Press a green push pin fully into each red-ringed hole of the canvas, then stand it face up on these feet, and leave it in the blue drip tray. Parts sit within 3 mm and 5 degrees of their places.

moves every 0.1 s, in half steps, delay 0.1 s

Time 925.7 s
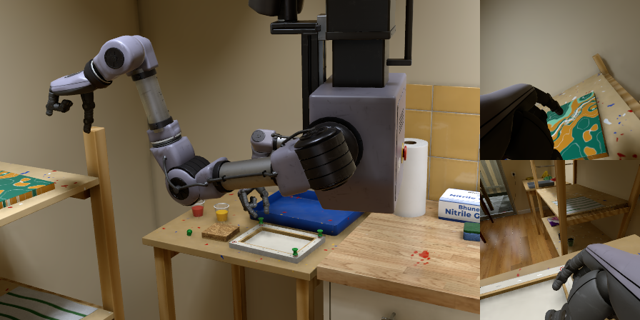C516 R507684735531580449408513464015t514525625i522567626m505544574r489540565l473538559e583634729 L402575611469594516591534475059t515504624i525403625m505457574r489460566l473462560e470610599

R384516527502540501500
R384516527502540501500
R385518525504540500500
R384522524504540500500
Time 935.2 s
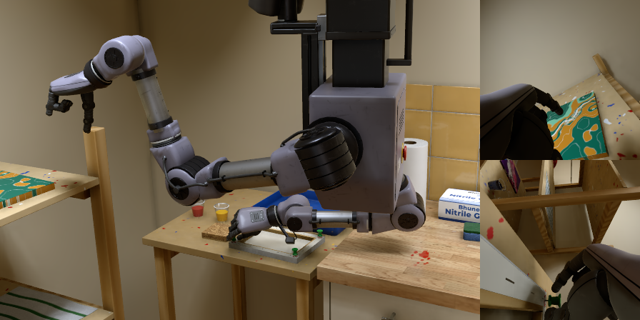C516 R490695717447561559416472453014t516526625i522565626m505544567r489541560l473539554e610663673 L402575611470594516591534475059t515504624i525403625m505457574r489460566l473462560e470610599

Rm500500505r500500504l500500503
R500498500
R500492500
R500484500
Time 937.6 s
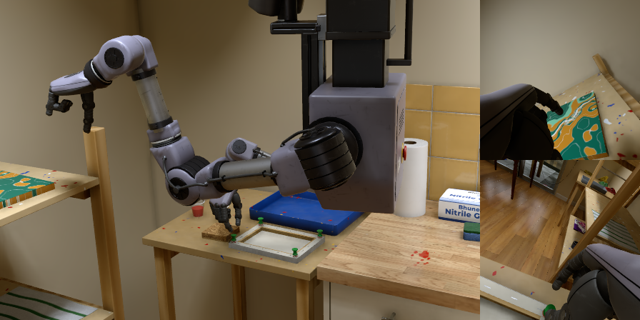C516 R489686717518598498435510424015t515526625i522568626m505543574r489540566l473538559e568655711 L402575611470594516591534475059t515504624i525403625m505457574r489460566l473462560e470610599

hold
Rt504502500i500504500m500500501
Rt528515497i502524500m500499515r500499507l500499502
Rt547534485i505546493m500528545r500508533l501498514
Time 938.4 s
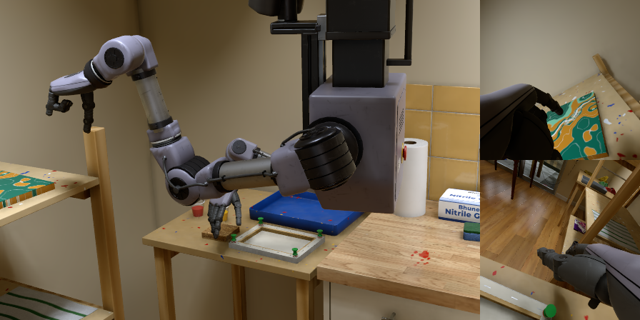C516 R489686717518598498435510424033t571586587i529636604m505631619r484609620l465580605e568655711 L402575611470594516591534475059t515504624i525403625m505457574r489460566l473462560e470610599

Rt493507496i500499501m500507495
Rt499495507i495456520m500477513r501494504l499503498
Rt497483516i492412504m500420512r505446518l504482510
Rt486474521i493413464m500398472r508405492l513438508
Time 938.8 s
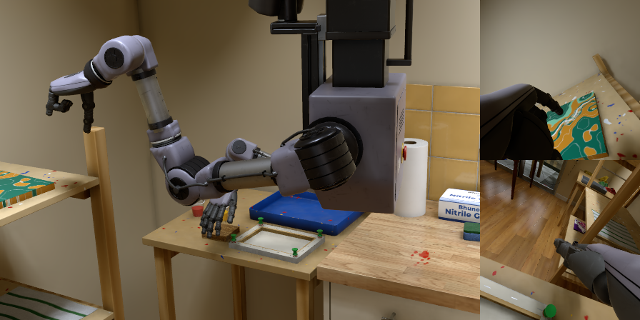C516 R489686717518598498435510424010t560597581i527613617m505631619r481633608l457616592e568655711 L402575611470594516591534475059t515504624i525403625m505457574r489460566l473462560e470610599

Rt478473517i497450447m500425444r507414451l516422473
Rt480480510i500487465m500473451r503456444l511445453
Rt488490504r500492467l503482459
Rt496495503i500500495m500500493l500499486
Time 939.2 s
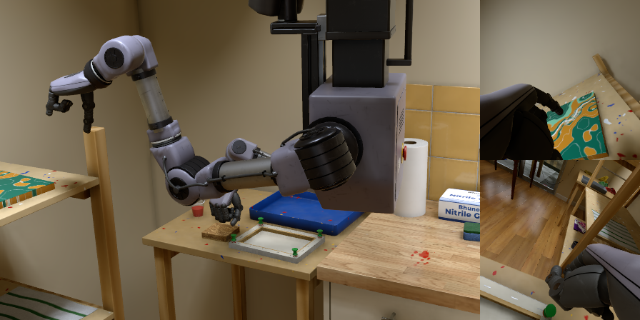C516 R489686717518598498435510424000t538568601i522542568m505539571r489536567l474535564e568655711 L402575611470594516591534475059t515504624i525403625m505457574r489460566l473462560e470610599

Rt499499501m500501495r500501494l500501495
R508504503t498500500i500500498m500501496r500501495
R521510508t499500500i500500498
R532522513t499500499i500500499
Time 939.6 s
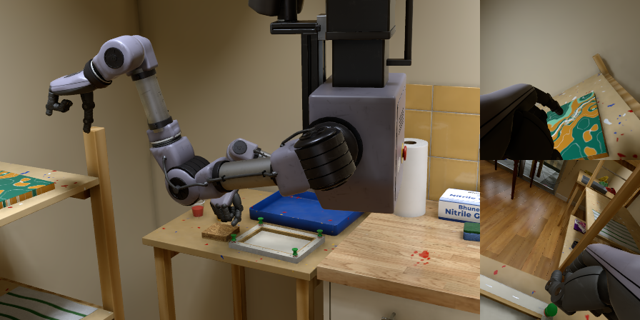C516 R491687718518598498435510424000t535565603i522542565m505540564r489537559l473536555e570654713 L402575611470594516591534475059t515504624i525403625m505457574r489460566l473462560e470610599

R533538516
R522544514
R509540508
R501528503
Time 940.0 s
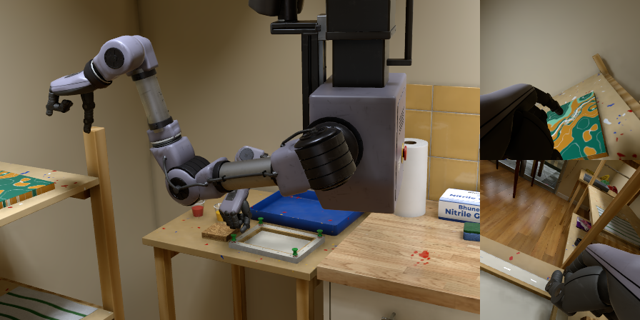C516 R496696720518598498435510424000t535565602i522542564m505540564r489537559l473536554e576653713 L402575611470594516591534475059t515504624i525403625m505457574r489460566l473462560e470610599

R498520499
R500514500
R503512499
R503510499
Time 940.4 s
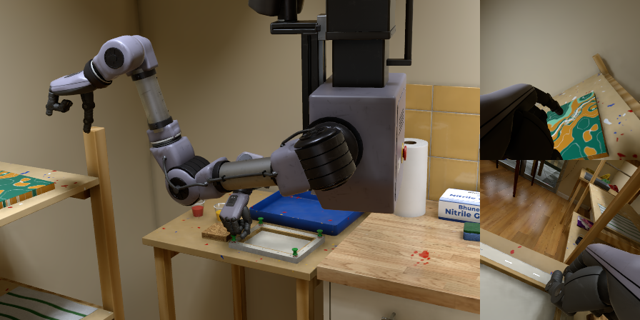C516 R496699720517598498435510424000t535565602i522542564m505540564r489537559l473536554e575655711 L402575611470594516591534475059t515504624i525403625m505457574r489460566l473462560e470610599

R503512499
R504516498
R507520497
R509524496
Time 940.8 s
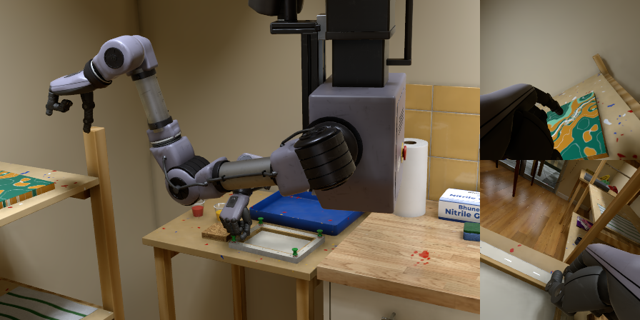C516 R496700720516599498435509424000t535565602i522542564m505540563r489537559l473536554e576655711 L401575611470594516591534475059t515504624i525403625m505457574r489460566l473462560e470610599

R509528496
R509528496
R508522498m500501502
Rm500501503
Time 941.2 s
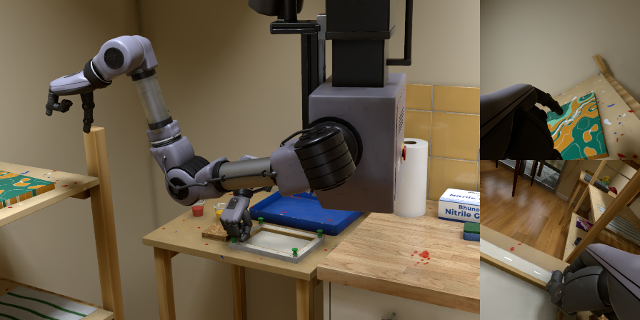C516 R496701720515599498435508424000t535565602i522542564m505539562r489537559l473536554e576655710 L401575611469594516591534475059t515504624i525403625m505457574r489460566l473462560e470610599

hold
Rm500502503
hold
Rm500502503
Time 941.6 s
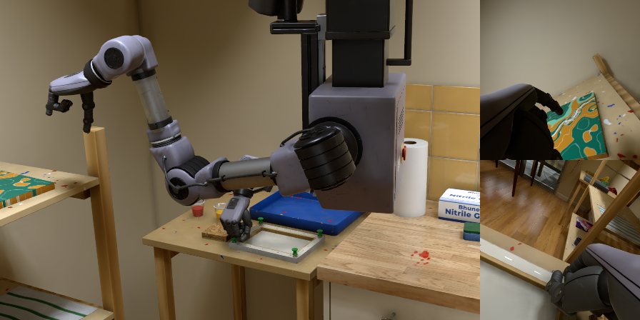C516 R496701720515599498436508424000t535565602i522542564m505540563r489537559l473536554e577655710 L401575611469594516591534475059t515504624i525403625m505457574r489460566l473462560e470610599

R510518499m500502503
R506510501
R503502502m500502503
R500496500
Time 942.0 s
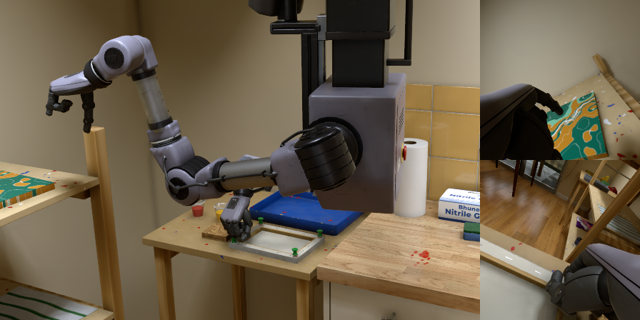C516 R496701720516599498435509424000t535565602i522542564m505541565r489537559l473536554e576655711 L402575611470594516591534475059t515504624i525403625m505457574r489460566l473462560e470610599

R498488499
R498480499
R501470506m500499498
R508462514499498497500
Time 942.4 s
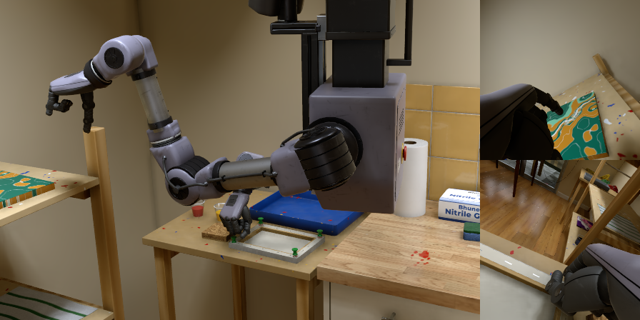C516 R496698720517598498435510424000t535565602i522542564m505542566r489537559l473536554e576655712 L402575611470594516591534475059t515504624i525403625m505457574r489460566l473462560e470610599

R523462535499494497500
R545474568499488497500m500499499
R559486591497484498500
R564494599498484499500
